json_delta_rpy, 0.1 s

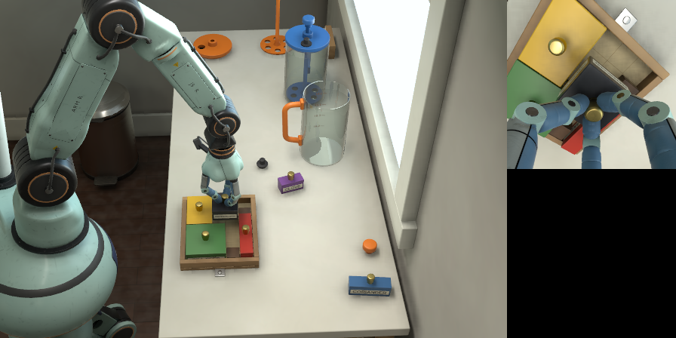R 352 -73 99, -1 0 -100, 95 -31 0, 10, tips 0 -11 146, 13 7 146, -12 7 146. Base. Camera -194 -1159 1350, 36 63 -69, 86 -50 0

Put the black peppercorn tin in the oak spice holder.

{"arm": {"position": {"x": 0.0, "y": -0.2, "z": -2.4}, "grip": 0.18}}
